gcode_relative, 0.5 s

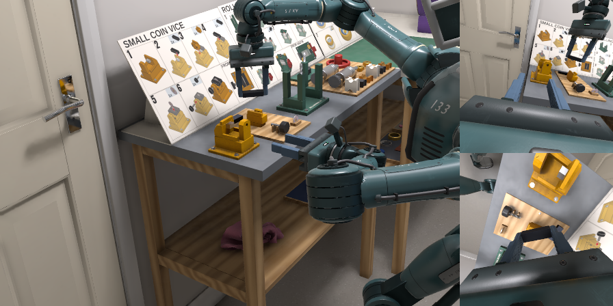R 510 -277 118, 0 0 -100, 99 17 0, 55. L 428 -46 74, 85 -53 1, -53 -85 -1, 46. Base. Camera 404 1112 621, 11 -89 -44, -99 -10 -6

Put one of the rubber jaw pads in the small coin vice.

T1 G91 G1 X51.7 Y79.1 Z-0.1 A0.0 B-0.3 C41.2 S52.0
